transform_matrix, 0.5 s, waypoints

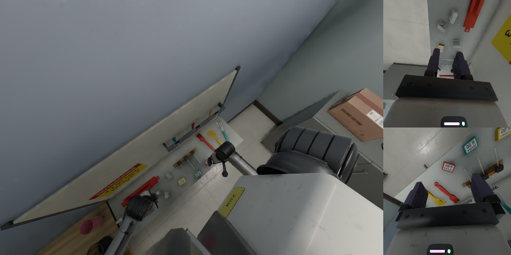R 138 -217 209, -6 22 -97, 57 81 14, 94. L 278 177 280, 0 0 -100, 97 -23 0, 32. Base. Camera 197 -42 1036, 24 -27 -93, -75 -66 0
right matrix: -0.822 0.566 -0.064 0.138 0.542 0.812 0.216 -0.217 0.174 0.143 -0.974 0.209; gripper: 0.094
left matrix: 0.227 0.974 0.001 0.278 0.974 -0.227 0.003 0.177 0.004 0.001 -1.000 0.280; gripper: 0.032
base: 0.000 0.000 0.000

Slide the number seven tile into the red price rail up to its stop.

right matrix: -0.822 0.566 -0.064 0.139 0.542 0.812 0.216 -0.217 0.174 0.143 -0.974 0.209
left matrix: -0.311 0.951 -0.001 0.265 0.951 0.311 0.004 0.169 0.005 0.000 -1.000 0.186
base: 0.000 0.000 -0.001
